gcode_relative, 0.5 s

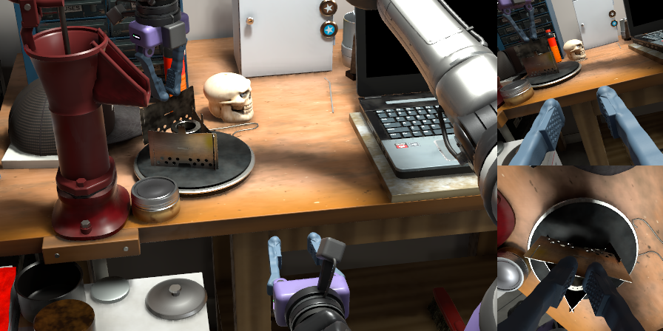R 445 -646 140, -2 -2 -100, -80 -60 3, 8. L 298 -290 63, 0 -100 0, -100 0 0, 35. Camera 450 561 701, -10 -86 -51, -99 13 -3

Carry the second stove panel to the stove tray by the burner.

T1 G91 G1 X-1.0 Y-0.3 Z-23.4 A0.0 B0.0 C0.0 S0.0
